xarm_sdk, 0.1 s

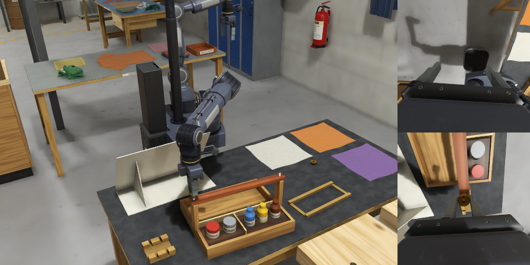R -228 -674 227, 0 0 -100, -5 -100 0, 29. L 407 271 483, 0 0 -100, 0 -100 0, 110. Base. Camera -620 -1711 1060, 33 81 -48, 92 -40 -4
right.set_servo_cartesian([-228.2, -674.0, 226.6, 179.8, -0.2, -3.1])
right.set_gripper_position(226)
left.set_servo_cartesian([406.5, 271.5, 482.9, -180.0, 0.1, 0.0])
left.set_gripper_position(850)
base.move(0.0, 0.0, 0.0)

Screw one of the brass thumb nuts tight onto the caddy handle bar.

right.set_servo_cartesian([-229.2, -675.8, 223.4, 179.7, -0.1, -3.1])
right.set_gripper_position(190)
left.set_servo_cartesian([406.5, 271.4, 483.0, -180.0, 0.1, 0.0])
base.move(0.1, 0.0, 0.0)
